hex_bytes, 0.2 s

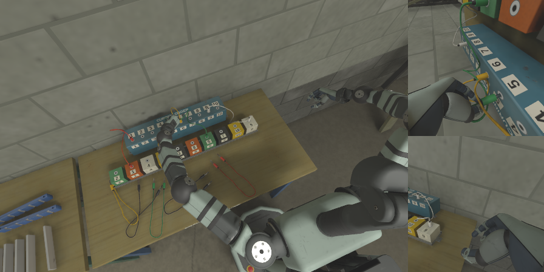R 443 840 593, -56 82 -14, -24 1 97, 15, tips 13 20 104, 12 59 106, 6 36 62, -8 34 55. L -242 953 591, -52 63 58, -74 1 -67, 0, tips 11 -37 102, 14 -48 103, 5 -36 60, -8 -34 53. Base. Camera 1915, -6 89 46, 100 6 0

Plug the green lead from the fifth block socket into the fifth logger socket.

7FE7F87FA800800800CFF80080080080080080080080080080080080088E811857800800800FE58008008008008008008018007EA8007FF7ED800800800
